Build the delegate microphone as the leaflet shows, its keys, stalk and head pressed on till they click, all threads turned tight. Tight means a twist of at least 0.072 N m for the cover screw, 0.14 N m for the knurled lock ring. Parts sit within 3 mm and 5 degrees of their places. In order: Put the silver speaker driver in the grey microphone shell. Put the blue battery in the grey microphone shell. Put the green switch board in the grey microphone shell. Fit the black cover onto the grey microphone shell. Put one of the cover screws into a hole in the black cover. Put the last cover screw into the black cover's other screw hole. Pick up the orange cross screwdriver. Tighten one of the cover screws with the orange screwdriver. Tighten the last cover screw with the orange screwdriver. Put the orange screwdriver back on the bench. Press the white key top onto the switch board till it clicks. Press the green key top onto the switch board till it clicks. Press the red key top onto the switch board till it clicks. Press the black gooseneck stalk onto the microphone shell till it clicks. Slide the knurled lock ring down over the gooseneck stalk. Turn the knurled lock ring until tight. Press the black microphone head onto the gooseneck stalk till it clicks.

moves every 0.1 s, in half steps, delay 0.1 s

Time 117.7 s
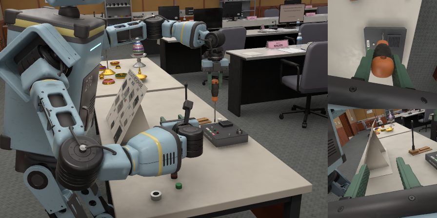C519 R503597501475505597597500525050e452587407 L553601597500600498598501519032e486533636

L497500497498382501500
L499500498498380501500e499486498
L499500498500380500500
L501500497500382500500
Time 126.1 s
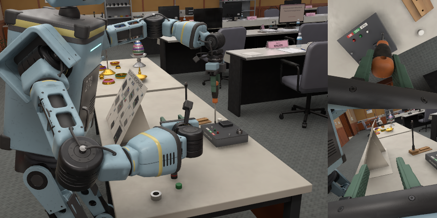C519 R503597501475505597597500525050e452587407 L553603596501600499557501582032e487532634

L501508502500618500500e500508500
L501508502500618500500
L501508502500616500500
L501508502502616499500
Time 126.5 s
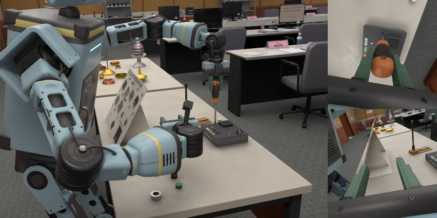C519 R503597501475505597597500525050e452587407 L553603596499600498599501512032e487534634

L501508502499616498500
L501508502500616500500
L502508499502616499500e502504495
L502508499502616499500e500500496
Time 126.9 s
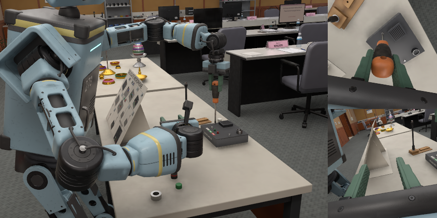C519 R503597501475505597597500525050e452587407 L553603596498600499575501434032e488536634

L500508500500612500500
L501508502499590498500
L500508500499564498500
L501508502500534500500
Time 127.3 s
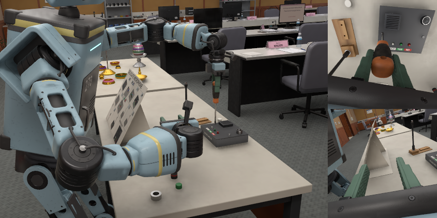C519 R503597501475505597597500525050e452587407 L553603596498600500508500400032e488537634

L502508499500514500500
hold
hold
L501502502499492498500
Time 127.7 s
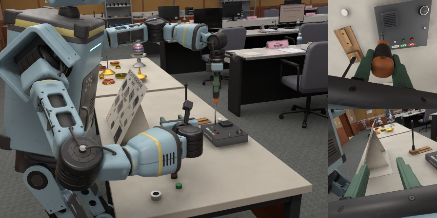C519 R503597501475505597597500525050e452587407 L553603596498600501492501400032e488537633

L501496502499478498500
L501492502500454500500
L501490502500430500500
L499494503500406500500
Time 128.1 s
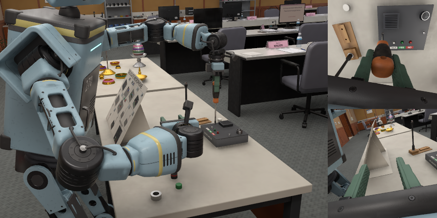C519 R503597501475505597597500525050e452587407 L553603596498600500510500401032e488537634

L497498503498390501500e494490507
L499500503498384501500
L499500503500382500500
L496500502500382500500
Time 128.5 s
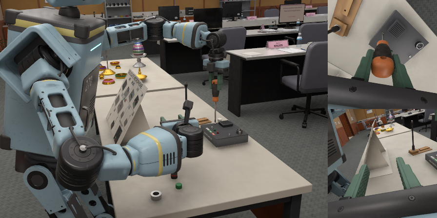C519 R503597501475505597597500525050e452587407 L553602597498600499576500435032e487535635

L496500500500384500500e495488504
L497500499498384501500
L497500499498382501500
L497500499500382500500
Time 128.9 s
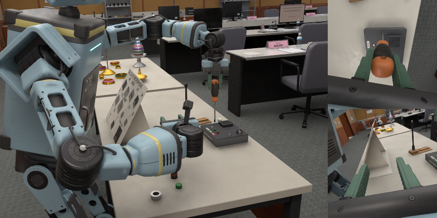C519 R503597501475505597597500525050e452587407 L553601597500600498599501516032e487533635

L497500499500382500500e499484498
L497500499498382501500
L499500498498384501500
L499498498500384500500
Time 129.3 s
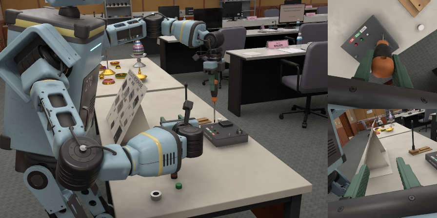C519 R503597501475505597597500525050e452587407 L552602597501600498551501586032e486531636

L501500497500382500500
L501500497498382501500e504488490
L501500497498382501500
L501500497500382500500
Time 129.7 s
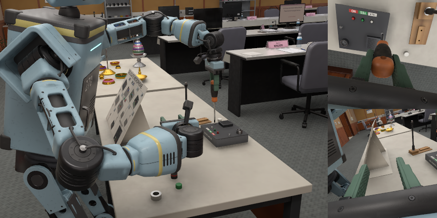C519 R503597501475505597597500525050e452587407 L552602596502600500467501595032e486529634

L502500499499382503500e505486485
L502498499498384501500
L503500501500386500500
L502504499500398500500
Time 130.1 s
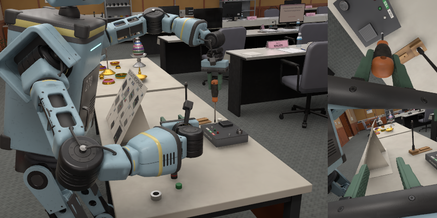C519 R503597501475505597597500525050e452587407 L553601596501600501407501536032e487526632

L502506499498420501500
L501510502500466500500
L501512502500512500500
L500508500500554500500
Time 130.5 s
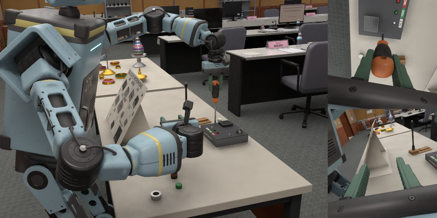C519 R503597501475505597597500525050e452587407 L553603596500600501402500482032e488525630

L500508500500582500500
L500508500500596500500e499508507
L498508501500600500500
L498508501502600499500
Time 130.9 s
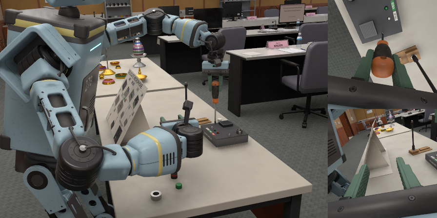C519 R503597501475505597597500525050e452587407 L553603596501600501406500533032e488527631

L498508501500600500500
L499508503500600500500
L499508503500600500500
L501508502500600500500
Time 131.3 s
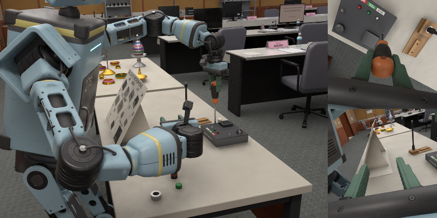C519 R503597501475505597597500525050e452587407 L553603596502600500452500587032e487529633

L501508502500600500500e500510504
L501508502500602500500e499508503
L501508502502602499500
L501508502502600499500
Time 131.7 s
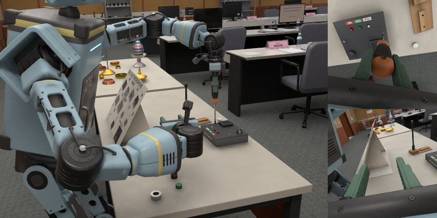C519 R503597501475505597597500525050e452587407 L553603596501600499522501597032e487531634

L501508502500600500500
L501508502500600500500
L501508502500600500500
L501508502500600500500
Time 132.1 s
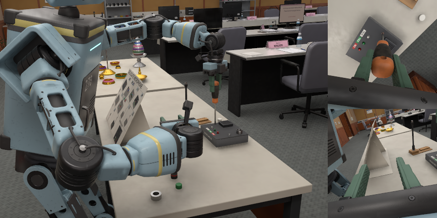C519 R503597501475505597597500525050e452587407 L553603596500600498582501558032e487533635

L501508502500600500500e500504500
L501506502499600498500
L501506502502600499500
L503506501502602499500
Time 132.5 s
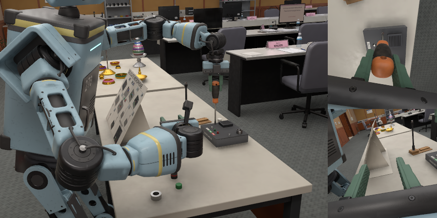C519 R503597501475505597597500525050e452587407 L553603596499600498599501489032e487534634

L503506501500602500500
L501506502499600498500
L500506500501596497500
L502506499501578497500
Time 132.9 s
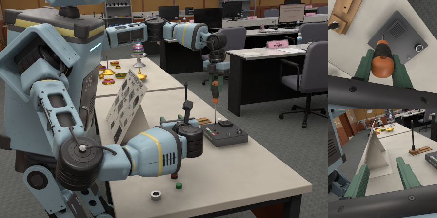C519 R503597501475505597597500525050e452587407 L553603596498600499567501425032e488536634

L503506501500556500500
L503506501500532500500
hold
hold
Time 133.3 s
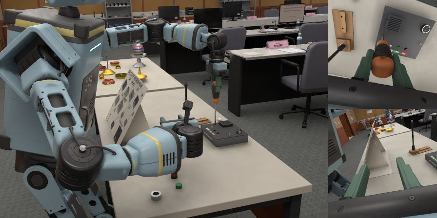C519 R503597501475505597597500525050e452587407 L553603596497600500531500405032e488537634

L500504500499494498500e499496503
L501500502499484498500e499492503
L501496502500486500500
L500490500
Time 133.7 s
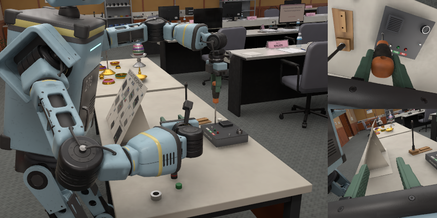C519 R503597501475505597597500525050e452587407 L553603596498600499536500407032e488537634

L500484500
L500484500
L500492500500498500500
hold
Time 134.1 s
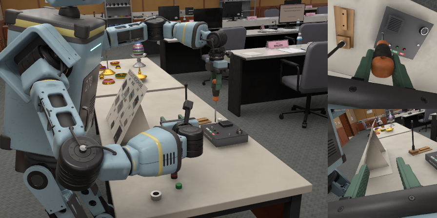C519 R503597501475505597597500525050e452587407 L553601596498600500538500408032e488535634

hold
L500492500500498500500
L501482497500492500500
L503478490500472500500
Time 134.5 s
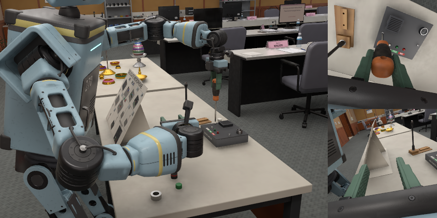C519 R503597501475505597597500525050e452587407 L553600596498600500539500408032e488535634

L505480485500452500500
L506486478500434500500
L507492475498422501500
L507496474498416501500
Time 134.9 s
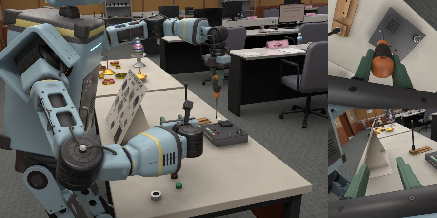C519 R503597501475505597597500525050e452587407 L554596593498600499567501426032e489533632

L507496475500414500500e507488480
L507496474500414500500e505486481
L507494474500414500500e507488480
L507496475500416500500e507492480
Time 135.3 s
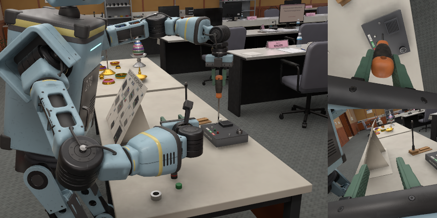C519 R503597501475505597597500525050e452587407 L556595588499600498598501479032e490531628

L507494475498416501500e507492480
L509492475498416501500
L507496475500414500500
L507496474500414500500
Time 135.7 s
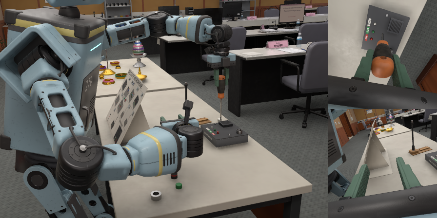C519 R503597501475505597597500525050e452587407 L558594582500600498591501540032e492529623

L507494474500414500500
L507494475500416500500
L507494475500416500500
L507496475498414501500
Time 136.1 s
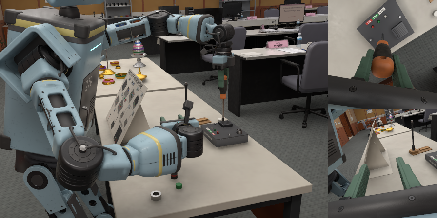C519 R503597501475505597597500525050e452587407 L559593577501600499550500587032e493528618

L507496475498414501500e505488470
L507494475500414500500
L507492474500416500500
L507496474500416500500
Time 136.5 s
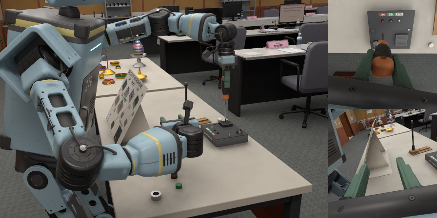C519 R503597501475505597597500525050e452587407 L561592572502600499488501599032e494526612

L507496475500414500500
L507494475500414500500
L507496475498418501500
L505502481498430501500
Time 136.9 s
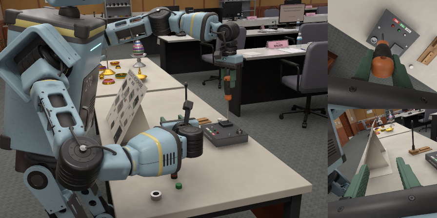C519 R503597501475505597597500525050e452587407 L562591566502600501432500573032e495525605

L503510486500444500500
L503512492500468500500
L502512495500488500500
hold
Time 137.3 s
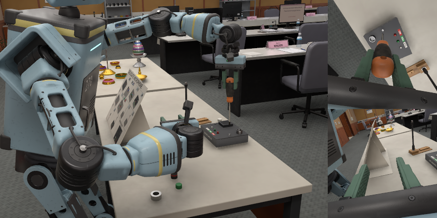C519 R503597501475505597597500525050e452587407 L563592563501600501408501540032e496526600

hold
L498498501500500500500
hold
L500500500
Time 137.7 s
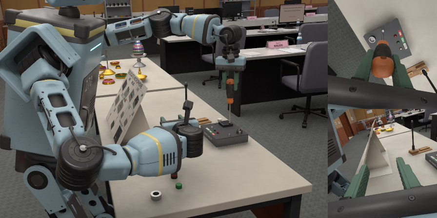C519 R503597501475505597597500525050e452587407 L563593563501600501408500539032e496527600

hold
L500508500
L500516500500498500500
L500526500
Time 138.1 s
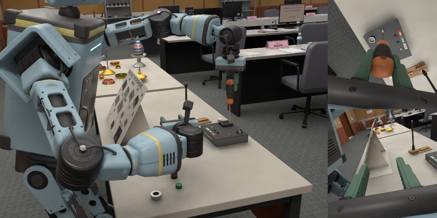C519 R503597501475505597597500525050e452587407 L563594563501600501408500539032e496527600

L500532500500498500500
L500532500
L500524500
L500518500
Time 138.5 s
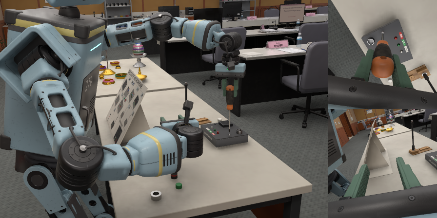C519 R503597501475505597597500525050e452587407 L563600563501600501407500538032e497530600

L500514500
L500510500
hold
L500506500
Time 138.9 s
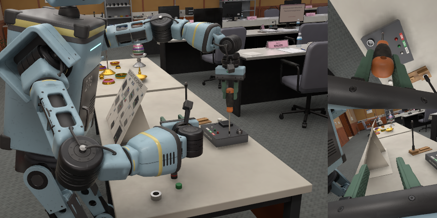C519 R503597501475505597597500525050e452587407 L563602563501600501407500538032e497532600

hold
hold
L501506502500524500500
L501508502500552500500
L501510502500578500500
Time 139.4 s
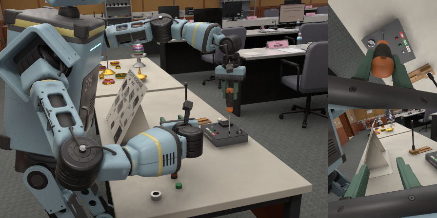C519 R503597501475505597597500525050e452587407 L563602563501600501412500548032e497532600

L500512500502598499500
L498512501502608499500e501506508
L499512503502610499500e499506509
L501512502500610500500e501510508
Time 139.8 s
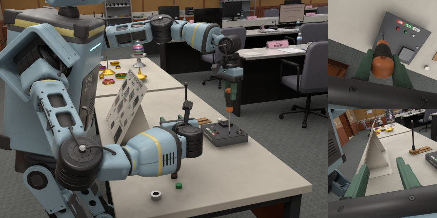C519 R502597501475505597597500525050e452587407 L563602563502600500465501594032e497533601

L501512502500610500500
L501512502502610499500
L501512502502610499500
L501512502502610499500
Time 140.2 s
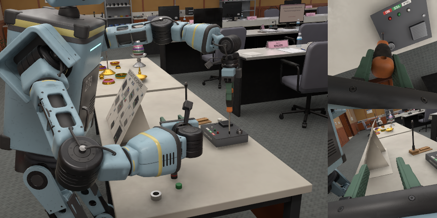C519 R502597501475505597597500525050e452587407 L563602563501600499543501590032e497535603

L502512504500610500500
L502512504500608500500
L503512501502608499500
L503512501502610499500
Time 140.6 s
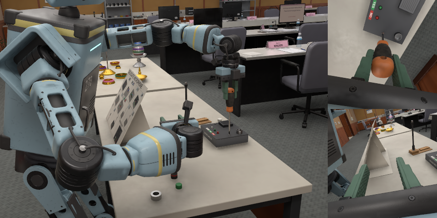C519 R503597501475505597597500525050e452587407 L563602563500600497595501532032e498537603

L503512501502610499500
L503512501502610499500
L503512501501610497500
L503512501501610497500
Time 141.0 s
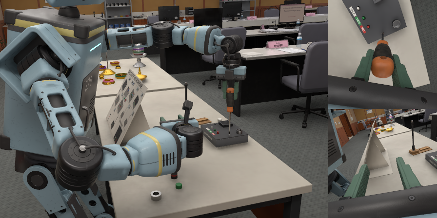C519 R503597501475505597597500525050e452587407 L564602563498600498589501454032e498539602

L503512501501610497500e502504495
L502512499502610499500e500502494
L502512499502606499500e500506496
L502512499502584499500e499508498
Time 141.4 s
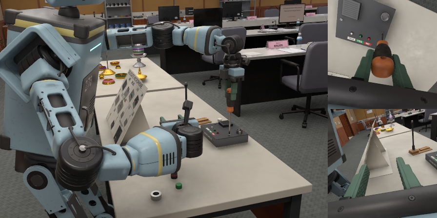C519 R502597501475505597597500525050e452587407 L564602563498600500529500404032e498539600

L503512501499556498500e500506500
L503512501499530498500
hold
L502512499
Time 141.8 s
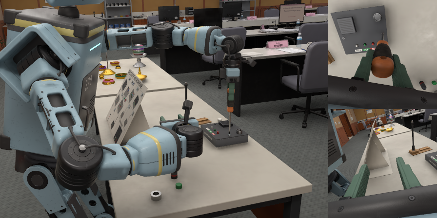C519 R502597501475505597597500525050e452587407 L564602563498600500494500400032e498540600

hold
hold
L503508501500494500500
L503502501500484500500
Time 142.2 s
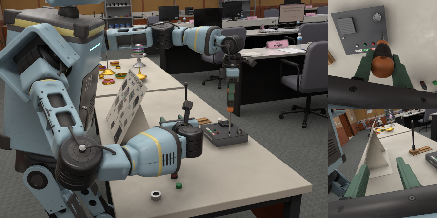C519 R502597501475505597597500525050e452587407 L564602563498600500494500400032e498540600

L501496502502468499500
L499490503502450499500
L499490503500422500500
L498496501500400500500
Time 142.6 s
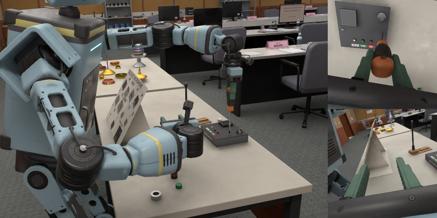C519 R503597501475505597597500525050e452587407 L564601563498600500524501403032e498539601

L498502501500388500500
L498500501498386501500
L496500502498386501500
L496500502500386500500
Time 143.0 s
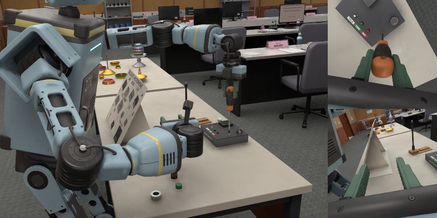C519 R503597501475505597597500525050e452587407 L563601563498600498587501451032e498538602

L497500499500384500500e499486507
L497500499498384501500
L497500499498386501500
L500500500500386500500
